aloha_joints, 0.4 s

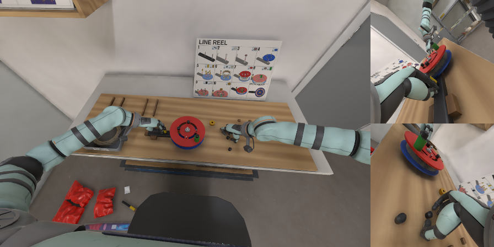R joints 58 63 -80 108 59 -36 36, 450 -165 16, 0 0 -100, 67 74 0, 16, tips 14 19 90, 14 57 91, 5 37 62. L joints 29 53 -38 99 113 -53 -43, 443 159 39, 8 -29 -95, -25 92 -30, 0, tips 12 -43 102, 18 -46 105, 4 -40 103. Torso joints 253. Base. Camera 123 6 588, 56 6 -82, 8 -100 -1
[0.511, 0.931, -0.668, 1.728, 1.968, -0.921, -0.756, 0.00, 0.012, -0.043, 0.102, 0.018, -0.046, 0.105, 0.004, -0.040, 0.103, 1.014, 1.101, -1.405, 1.894, 1.026, -0.620, 0.626, 0.20, 0.014, 0.019, 0.090, 0.014, 0.057, 0.091, 0.005, 0.037, 0.062, 0.253, 0.000, 0.000, 0.000]

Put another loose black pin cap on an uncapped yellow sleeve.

[0.510, 0.912, -0.685, 1.698, 1.946, -0.922, -0.766, 0.00, 0.014, -0.047, 0.100, 0.017, -0.038, 0.103, 0.003, -0.038, 0.103, 1.013, 1.091, -1.407, 1.880, 1.026, -0.616, 0.621, 0.10, 0.015, 0.023, 0.090, 0.015, 0.050, 0.091, 0.005, 0.036, 0.062, 0.252, 0.000, 0.000, 0.000]
